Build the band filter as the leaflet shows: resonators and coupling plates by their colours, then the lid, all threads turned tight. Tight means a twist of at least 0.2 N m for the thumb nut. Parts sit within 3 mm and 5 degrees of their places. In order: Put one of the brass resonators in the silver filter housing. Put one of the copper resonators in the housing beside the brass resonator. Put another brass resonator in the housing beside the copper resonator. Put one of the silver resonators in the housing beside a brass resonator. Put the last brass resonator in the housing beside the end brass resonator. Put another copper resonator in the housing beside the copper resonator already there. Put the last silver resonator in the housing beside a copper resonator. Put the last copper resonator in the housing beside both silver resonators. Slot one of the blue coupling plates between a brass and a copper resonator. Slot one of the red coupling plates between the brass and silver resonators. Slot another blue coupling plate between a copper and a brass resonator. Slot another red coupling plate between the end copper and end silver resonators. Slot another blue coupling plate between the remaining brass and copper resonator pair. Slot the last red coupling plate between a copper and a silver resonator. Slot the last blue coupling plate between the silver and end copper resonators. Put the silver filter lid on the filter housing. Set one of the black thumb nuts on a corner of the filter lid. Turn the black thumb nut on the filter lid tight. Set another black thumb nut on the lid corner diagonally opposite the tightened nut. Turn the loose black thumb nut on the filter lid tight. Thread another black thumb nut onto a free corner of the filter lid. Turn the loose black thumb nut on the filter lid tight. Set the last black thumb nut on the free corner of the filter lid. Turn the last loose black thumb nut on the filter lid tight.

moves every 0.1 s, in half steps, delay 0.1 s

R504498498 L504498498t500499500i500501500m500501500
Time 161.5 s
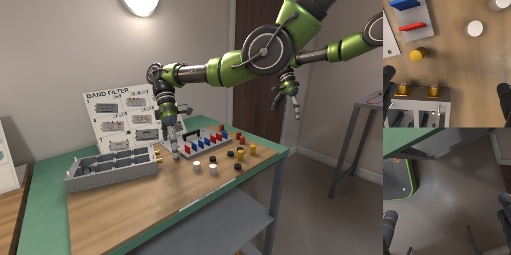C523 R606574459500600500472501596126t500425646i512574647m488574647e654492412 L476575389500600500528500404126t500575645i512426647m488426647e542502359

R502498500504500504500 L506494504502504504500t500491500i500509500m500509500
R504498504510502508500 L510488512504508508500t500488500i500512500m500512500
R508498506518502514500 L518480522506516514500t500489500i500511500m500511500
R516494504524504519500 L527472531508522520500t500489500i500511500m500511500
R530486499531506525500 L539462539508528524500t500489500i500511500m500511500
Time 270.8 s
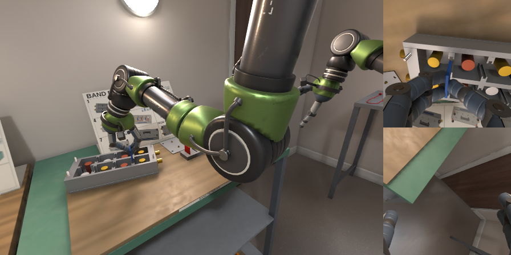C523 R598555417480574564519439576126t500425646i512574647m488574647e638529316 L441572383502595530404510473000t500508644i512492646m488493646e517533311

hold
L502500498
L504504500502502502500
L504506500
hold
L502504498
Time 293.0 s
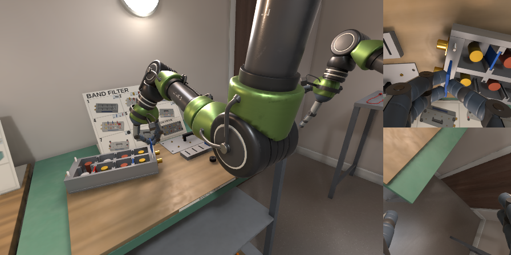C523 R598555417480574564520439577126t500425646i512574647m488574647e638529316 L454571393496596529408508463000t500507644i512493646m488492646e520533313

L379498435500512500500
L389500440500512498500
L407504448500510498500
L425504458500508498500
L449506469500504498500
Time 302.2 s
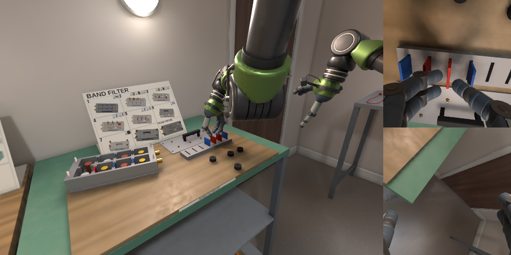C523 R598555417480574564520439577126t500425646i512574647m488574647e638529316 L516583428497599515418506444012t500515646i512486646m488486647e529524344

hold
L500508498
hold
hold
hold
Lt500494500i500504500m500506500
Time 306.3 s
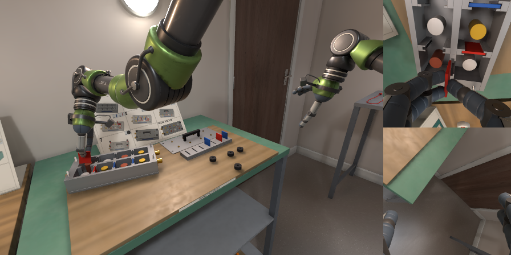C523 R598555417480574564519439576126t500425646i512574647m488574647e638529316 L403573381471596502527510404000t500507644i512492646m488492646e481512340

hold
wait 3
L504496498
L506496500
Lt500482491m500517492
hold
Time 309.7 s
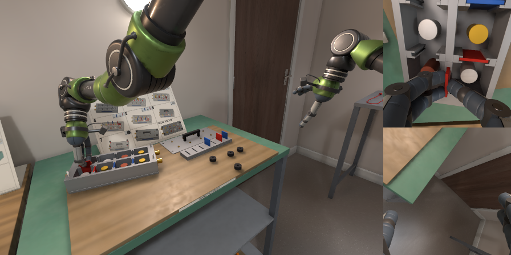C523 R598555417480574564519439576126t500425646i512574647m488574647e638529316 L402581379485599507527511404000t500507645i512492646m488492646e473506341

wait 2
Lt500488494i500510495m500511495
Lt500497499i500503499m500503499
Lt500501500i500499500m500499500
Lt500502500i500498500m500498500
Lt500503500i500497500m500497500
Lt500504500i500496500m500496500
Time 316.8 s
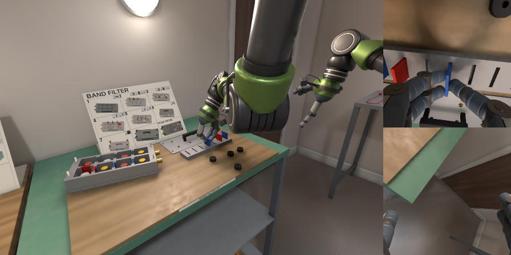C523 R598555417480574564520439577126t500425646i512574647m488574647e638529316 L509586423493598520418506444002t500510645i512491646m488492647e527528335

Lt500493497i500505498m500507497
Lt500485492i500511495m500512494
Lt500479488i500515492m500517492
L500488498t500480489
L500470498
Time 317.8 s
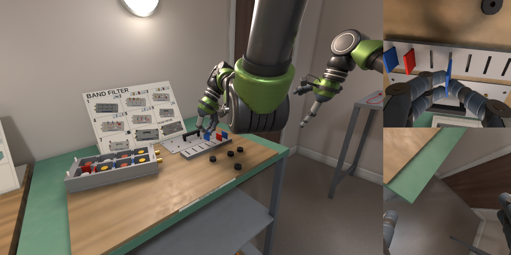C523 R598555417480574564520439577126t500425646i512574647m488574647e638529316 L508576423493597521417507445000t500508644i512492646m488493647e527528335

L387458458506514502500
L373478455506514502500
L367490451506516502500
L367496451508516502500
L367498451508516504500
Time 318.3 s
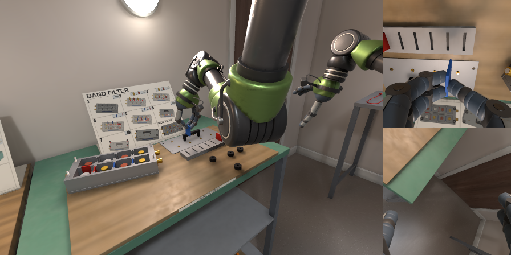C523 R598555417480574564520439577126t500425646i512574647m488574647e638529316 L487567416495597525412508453000t500508644i512492646m488493647e522530328

L369498451508516504500
L369498451508516504500
L369498453508516502500
L369500453508516502500
L375504455508514502500
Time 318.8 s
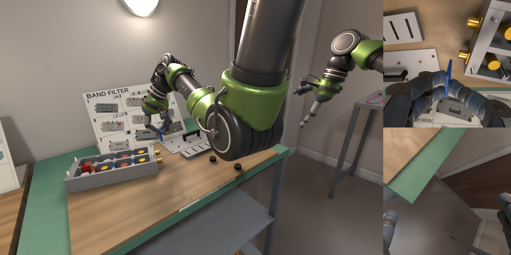C523 R598555417480574564520439577126t500425646i512574647m488574647e638529316 L461567407497595531407509464000t500508644i512492646m488493647e517532321

L385508458506512502500
L405516466504510502500
L429524473504508502500
L456526481
L476518489
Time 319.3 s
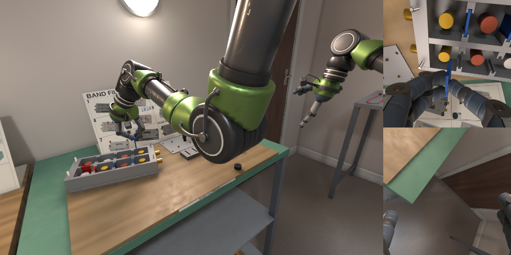C523 R598555417480574564519439576126t500425646i512574647m488574647e638529316 L440569400500594534405510472000t500508644i512492646m488493647e511531320

Lt500482491i500515493m500517492
hold
L502498498500500502500
hold
hold
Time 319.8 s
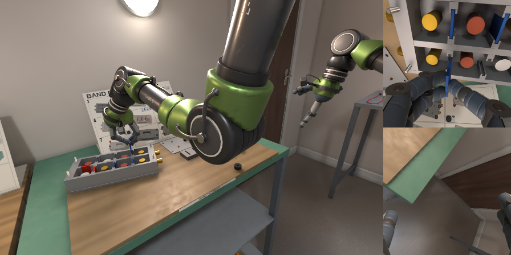C523 R598555417480574564520439576126t500425646i512574647m488574647e638529316 L436572398500594535404510473000t500508644i512493646m488493646e510531320

hold
hold
hold
hold
L504498498
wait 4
L502502500502502498500
L504506500504502498500
hold
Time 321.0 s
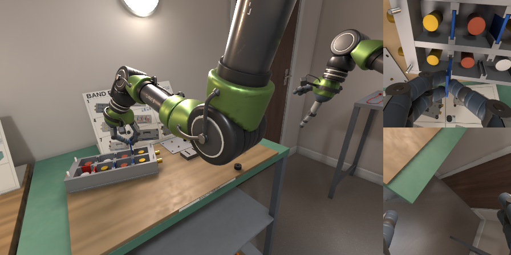C523 R598555417480574564520439576126t500425646i512574647m488574647e638529316 L436572398500594535404510473000t500508644i512493646m488493646e511531319

L504504498
L502504498
L502506496
L504506494
L504508494
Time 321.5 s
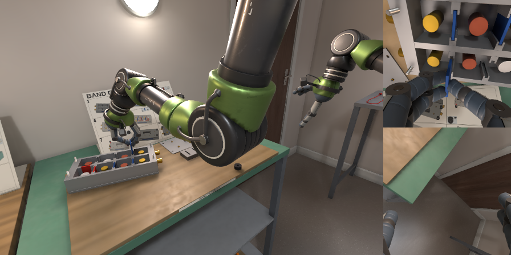C523 R598555417480574564520439576126t500425646i512574647m488574647e638529316 L437573398501593537404511474000t500508644i512493646m488493646e511531319

L504508494
L502508496
L500508500494500498500
L500508504488500496500
L498510508484500494500
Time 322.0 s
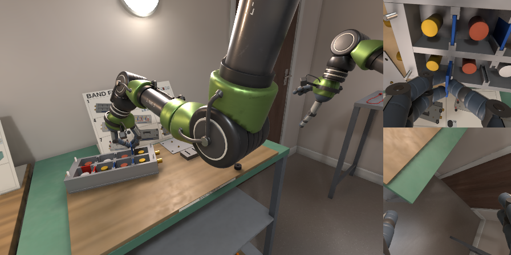C523 R598555417480574564520439576126t500425646i512574647m488574647e638529316 L437575397501593536404511474000t500508644i512493646m488493646e511531318

L498510508482500494500
L498510508484500494500
L500512504488500496500
L500512502492502498500
L502512500
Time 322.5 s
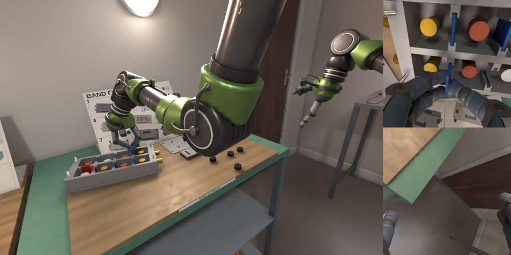C523 R598555417480574564519439577126t500425646i512574647m488574647e638529316 L436578399505596526404512473000t500508644i512493646m488493646e507529324

L502512500
L502512500
L502512498
hold
hold
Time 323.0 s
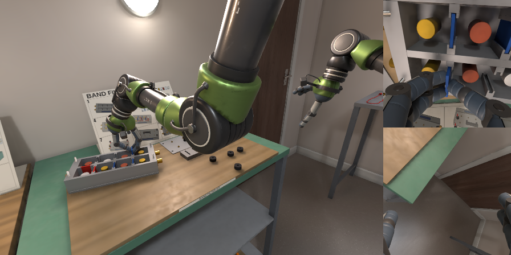C523 R598555417480574564519439576126t500425646i512574647m488574647e638529316 L437580399505597524404512474000t500508644i512493646m488493646e507529325

hold
hold
Lt500486493i500512494m500514493
Lt500494498i500505498m500506498
Lt500501500i500499500m500499500
Lt500502500i500498500m500498500
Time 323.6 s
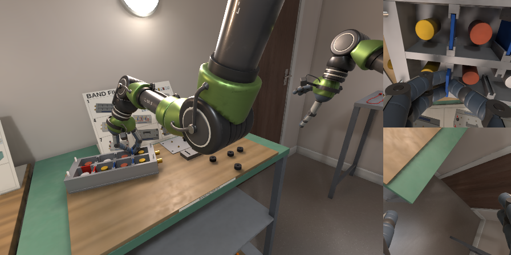C523 R598555417480574564520439576126t500425646i512574647m488574647e638529316 L437581399505597524404512474000t500509645i512492646m488493647e507529325

Lt500503500i500497500m500497500
Lt500504500i500496500m500496500
L500498500
Lm500496500
Li500498500
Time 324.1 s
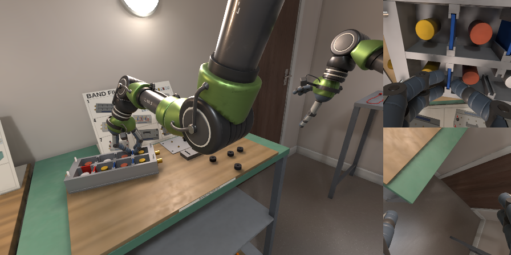C523 R598555417480574564520439576126t500425646i512574647m488574647e638529316 L437581399505597524404512474008t500513645i512488646m488489647e507529325

Lt500501500
L502496498
L502480498500498500500
L506460500
L528446509502496504500
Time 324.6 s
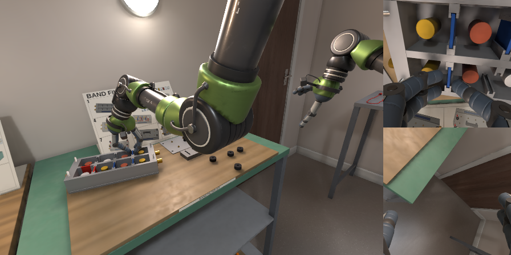C523 R598555417480574564519439576126t500425646i512574647m488574647e638529316 L437580399505597524404512473012t500515645i512486646m488486647e507529325

L558444519506494506500
L593456532508492508500t500501501
L619470542510488508500
L633484549510486508500
L641494551510486506500
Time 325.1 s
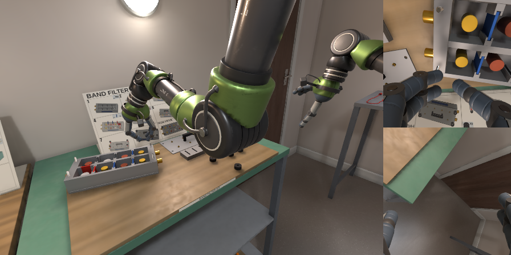C523 R598555417480574564520439576126t500425646i512574647m488574647e638529316 L451571405499596528406509468013t500516646i512486646m488486647e512530323

L641498551508486502500
L641498553506486498500
L641498553502484496500
L641498553498484494500
L641498553496484494500
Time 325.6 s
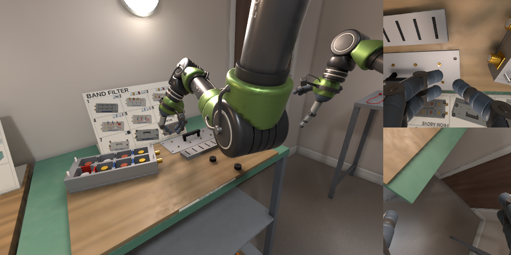C523 R598555417480574564520439576126t500425646i512574647m488574647e638529316 L478571416495595532409509459013t500516646i512486646m488486647e520531323

L641498553492484492500
L641500553488486492500
L639498553486486492500
L631502551484488492500
L619506546482490494500
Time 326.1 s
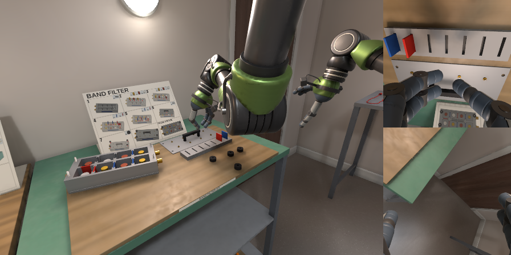C523 R598555417480574564520439576126t500425646i512574647m488574647e638529316 L506571427496597525415509449013t500516646i512486646m488486647e525528335

L597516536484492494500
L573522526486492496500
L544520515
hold
L506504500498500500500
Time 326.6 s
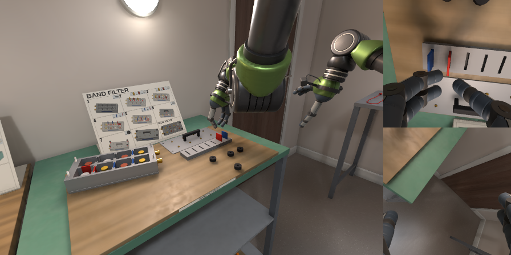C523 R598555417480574564520439577126t500425646i512574647m488574647e638529316 L522574433497599516418506444013t500516646i512486646m488486647e531522348

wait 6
L498500498
hold
hold
hold
L502518496
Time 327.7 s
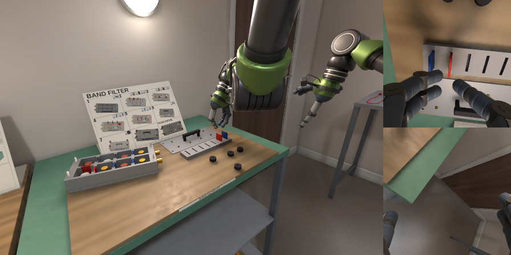C523 R598555417480574564520439577126t500425646i512574647m488574647e638529316 L523575434497599515418506444013t500516646i512486646m488486647e531521349

L502538494500500498500
L502548494
L500546494
L500538496
L500530496
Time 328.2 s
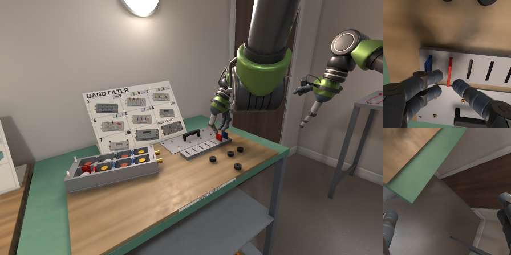C523 R598555417480574564520439577126t500425646i512574647m488574647e638529316 L523582433498599515418506444013t500516646i512486646m488486647e531521349

L500520498
hold
hold
hold
L500498498
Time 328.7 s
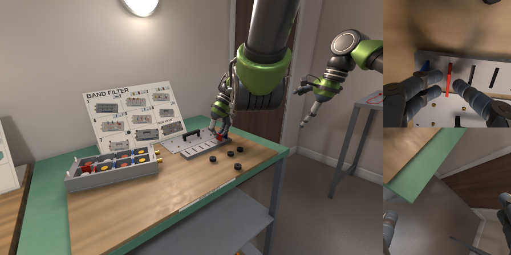C523 R598555417480574564520439577126t500425646i512574647m488574647e638529316 L523586433498599515418506444013t500516646i512486646m488486647e531521349

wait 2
Lt500494500i500504501m500506500
hold
Lt500494499i500505500
Lt500494499i500506499m500506499
L500488498t500495500i500506500
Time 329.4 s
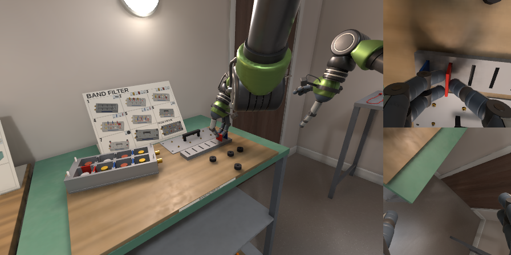C523 R598555417480574564520439577126t500425646i512574647m488574647e638529316 L523586433498599515418506444003t500510646i512490647m488491647e531521349

L500466498t500496499i500503499
L496440496504500500500t500489494i500508496m500509496
L492414492510502502500t500481489i500514492m500515492
L470404483520504504500t500480488i500516492m500517491
L437408469530506505500t500480489i500516492
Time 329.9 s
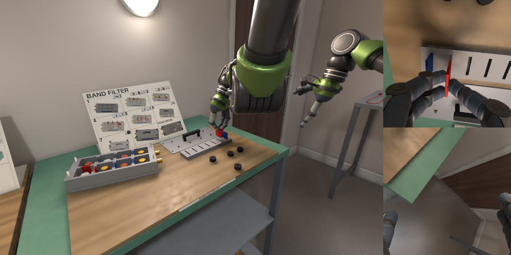C523 R598555417480574564520439577126t500425646i512574647m488574647e638529316 L522576433497598518417508444000t500508645i512492646m488493647e531522348

R500498496 L403428454536508507500m500517492
L379454445538510511500
L365476439536510515500
L359490439532510517500
L359496439526510519500
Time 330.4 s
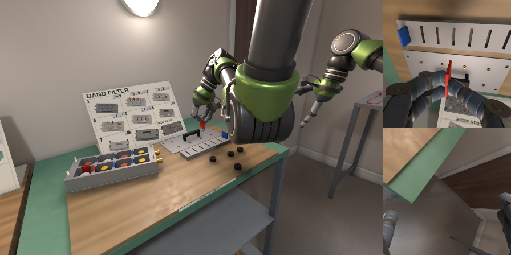C523 R598555417480574564520439577126t500425646i512574647m488574647e638529316 L502565425493591540413515452000t500507645i512492646m488493647e526530329

L359498441518510522500
L361500441512510522500
L359500443506510520500
L359500443500510516500
L359498443494510514500
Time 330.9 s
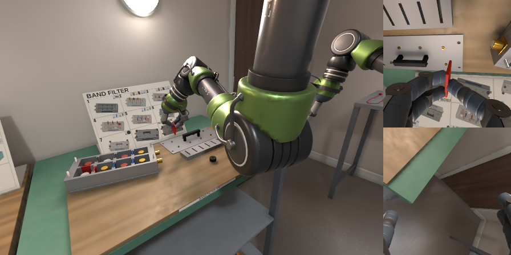C523 R598555417480574564520439577126t500425646i512574647m488574647e638529316 L476565415486585550409509459000t500507645i512492646m488493647e524533313

L357498443488510508500
L357498443484510504500
L357498443480510498500
L357498443478510492500
L363502447476510489500
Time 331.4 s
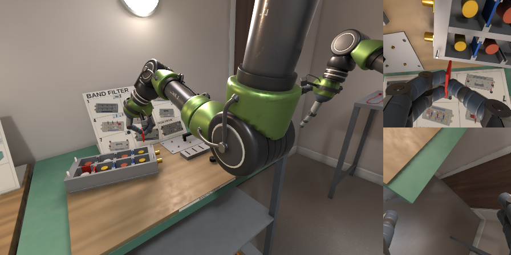C523 R598555417480574564520439577126t500425646i512574647m488574647e638529316 L448565404486588545406502466000t500507645i512492646m488493647e519533314

L373512451476510483500
L397524460480508482500
L425538470484506482500
L456536481490504488500
L478524488
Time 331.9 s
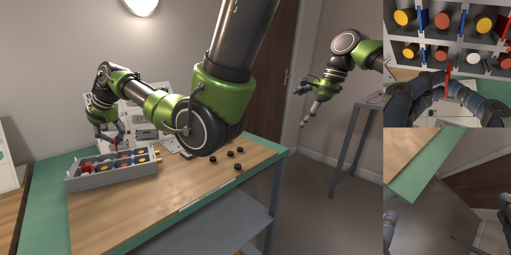C523 R598555417480574564519439577126t500425646i512574647m488574647e638529316 L425569395499595532404508472000t500507645i512492646m488493647e504529323

L494510494
hold
hold
hold
hold
hold
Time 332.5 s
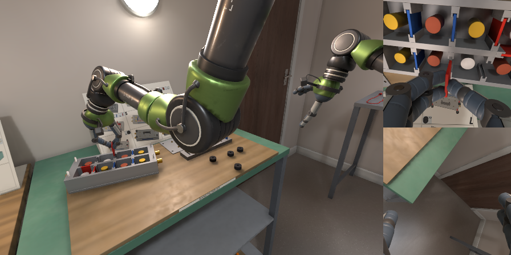C523 R598555417480574564520439576126t500425646i512574647m488574647e638529316 L422572393502595530404510472000t500507645i512492646m488493647e502528324

L502498500
L504498500
hold
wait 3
L500502500498502498500
L500504500498504496500
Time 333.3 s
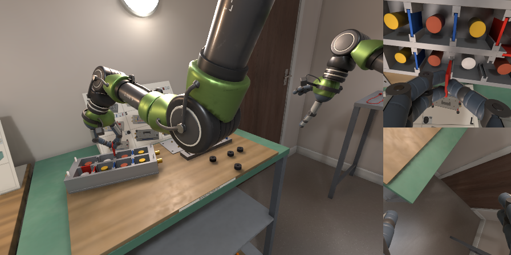C523 R598555417480574564519439576126t500425646i512574647m488574647e638529316 L422572393502596530404510472000t500507645i512492646m488493647e502528324

L500506498
L502508496t500482490
L502508494
L504508494
L504508494
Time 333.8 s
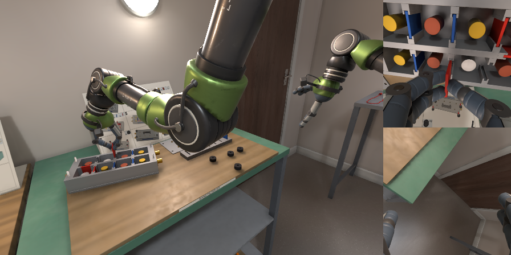C523 R598555417480574564519439576126t500425646i512574647m488574647e638529316 L422573393504596529404512474000t500508645i512492646m488493647e501527325

L504508496
L502508500494500498500
L500510504488500496500
L498510508484500496500
L498512508482500494500
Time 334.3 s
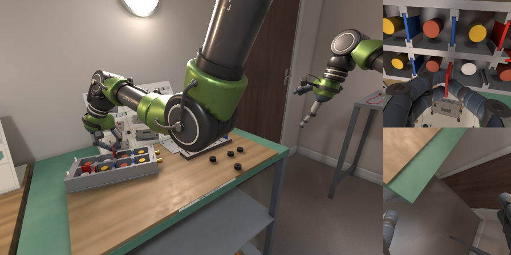C523 R598555417480574564520439576126t500425646i512574647m488574647e638529316 L422576393505596526404512474000t500508645i512492646m488493646e500527325

L498510506484500496500
L500510504488500496500
L502508502492500498500
L502510500
L502510500
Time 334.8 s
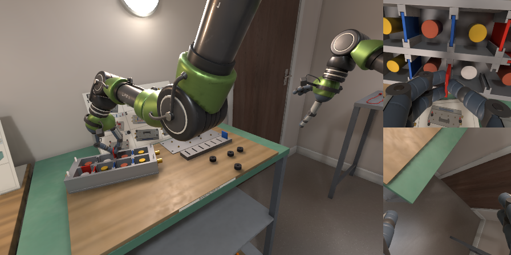C523 R598555417480574564519439576126t500425646i512574647m488574647e638529316 L421578394508598517405512473000t500508645i512492646m488493647e497524330

L502510500
L502510500
L502510498
hold
L502504498
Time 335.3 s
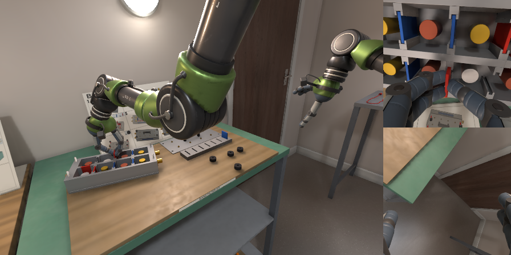C523 R598555417480574564519439576126t500425646i512574647m488574647e638529316 L422581394508598516405512472000t500508645i512492646m488493647e497524331

hold
hold
hold
Lt500486493i500513494m500514493
Lt500495498i500504498m500505498
Lt500501500i500499500m500499500
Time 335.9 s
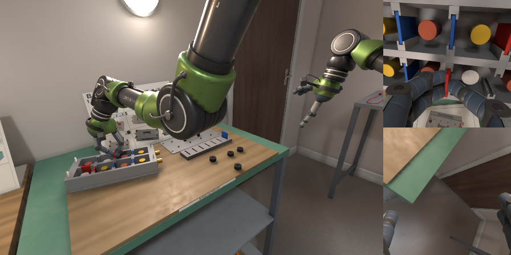C523 R598555417480574564519439576126t500425646i512574647m488574647e638529316 L422582394508598516405512472000t500508645i512492646m488493646e497524330

Lt500502500i500498500m500498500
Lt500503500i500497500m500497500
Lt500504500i500496500m500496500
Lt500505500i500496500m500495500
hold
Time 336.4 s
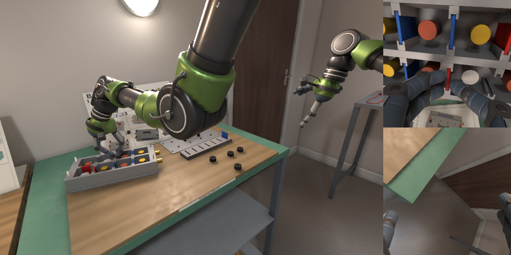C523 R598555417480574564519439576126t500425646i512574647m488574647e638529316 L422581394508598516405512472005t500512645i512489646m488489647e497524330

hold
hold
L502494498
L502476498
L508458500502500502500
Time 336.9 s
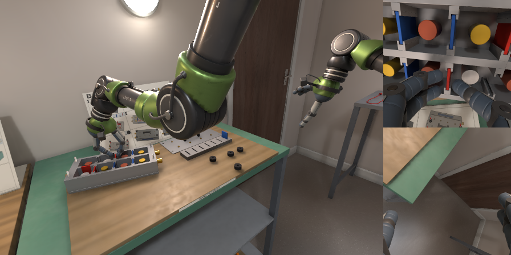C523 R598555417480574564519439576126t500425646i512574647m488574647e638529316 L422581394508598516405512472013t500516645i512486647m488486647e497524330

L532446509506498506500
L562446521510496512500
L597458532516492516500
L621472541520492518500
L635486547522490516500
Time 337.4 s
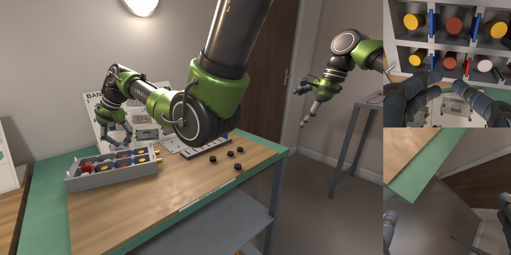C523 R598555417480574564519439576126t500425646i512574647m488574647e638529316 L431572398501598522405507470013t500516645i512486647m488486647e503527328

L641494551524490511500
L643498551522488508500
L641500551520488504500
L641500551518488500500
L641500551514490496500
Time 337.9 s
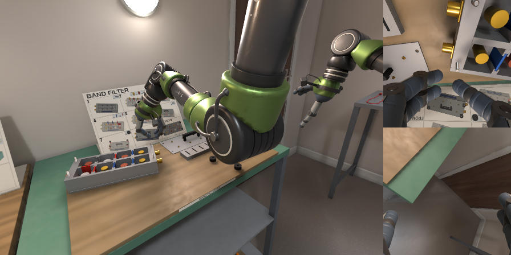C523 R598555417480574564520439576126t500425646i512574647m488574647e638529316 L458571409491593536407505464013t500516645i512486647m488486647e517532320

L641498551510490494500
L641498551506490490500
L641500553502488488500
L639500553496488488500
L639498555492488488500
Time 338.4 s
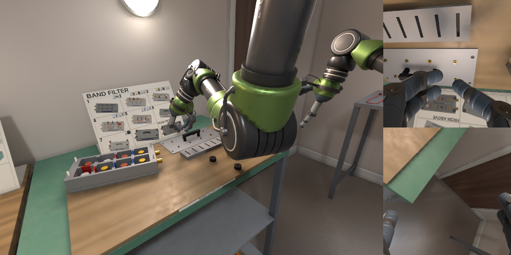C523 R598555417480574564520439576126t500425646i512574647m488574647e638529316 L486571420492591540410511457013t500516645i512486647m488486647e523532321

L639498553486490488500
L641498555482490488500
L639498553478490490500
L631500551474490493500
L617506546474492495500
